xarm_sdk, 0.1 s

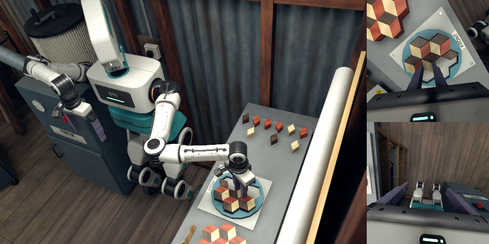R 370 42 1174, 0 0 -100, 0 -100 0, 128. L 254 637 927, 0 0 -100, -50 -87 0, 30. Base. Camera 877 923 2073, -55 -43 -71, -47 87 -16
right.set_servo_cartesian([370.1, 42.3, 1174.4, -179.9, -0.1, 0.0])
right.set_gripper_position(850)
left.set_servo_cartesian([253.7, 637.0, 926.7, -179.8, 0.0, -30.0])
left.set_gripper_position(197)
base.move(0.0, 0.0, 0.0)

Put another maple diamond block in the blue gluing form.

right.set_servo_cartesian([370.0, 42.1, 1174.4, -179.9, -0.1, 0.0])
left.set_servo_cartesian([253.7, 637.0, 925.7, -179.8, 0.1, -30.0])
left.set_gripper_position(297)
